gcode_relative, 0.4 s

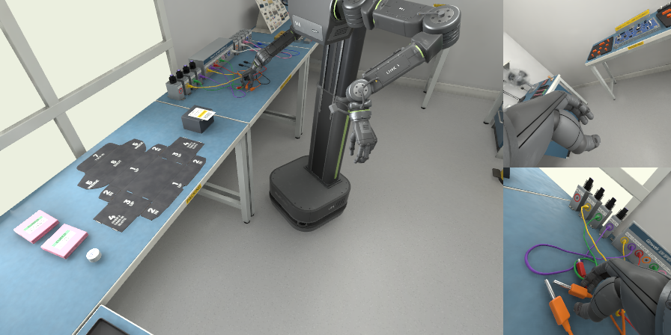R 193 -412 815, 6 6 -100, 65 -76 0, 24, tips 12 20 104, 19 58 106, 5 56 105, -9 34 56, -18 33 50. L 359 559 1032, 9 -2 -100, -29 -96 0, 26, tips 13 -20 104, 20 -59 106, 5 -59 105, -8 -34 56, -18 -33 50. Base. Camera 1002 1028 1677, -36 -64 -68, -85 52 -4

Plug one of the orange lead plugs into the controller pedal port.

T1 G91 G1 X0.2 Y-0.1 Z0.6 A0.3 B0.3 C2.8 S24.8
T1 M100 (middle) 1.0 2.7 0.6
T2 G91 G1 X0.3 Y0.3 Z-0.3
